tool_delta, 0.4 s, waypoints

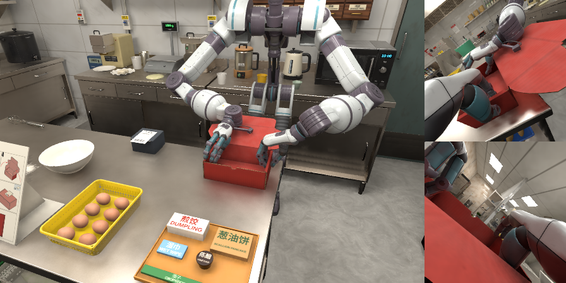R -9 600 931, -41 74 -54, -22 -65 -73, 69, tips 21 17 153, 30 103 154, 5 110 153. L 219 605 900, -9 100 3, 95 10 -30, 3, tips 21 -49 152, 29 -72 156, 5 -73 155. Base. Camera 1464, -1 49 87, 100 2 0

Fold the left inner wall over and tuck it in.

R493491516504498498500t498501500i500497500m501497502 L498506501499500500497t503476489i499523491m500513495 B500500500
